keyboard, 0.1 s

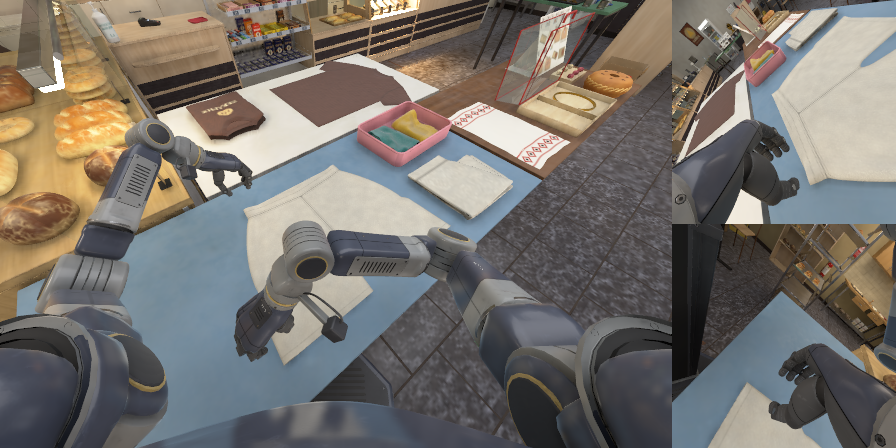R -121 489 73, 0 100 0, -79 0 -62, 40, tips 15 19 124, 21 74 126, 4 75 125, -13 75 122, -27 77 109. L -296 489 482, -1 100 0, -79 0 -62, 40, tips 15 -19 124, 21 -74 126, 4 -74 125, -13 -75 122, -27 -77 110. Base. Head 0 54. Camera 613, 0 81 58, 100 0 0

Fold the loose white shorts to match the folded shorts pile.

R> a1 f4 l1 x1 L> f4 s1 l1 x1
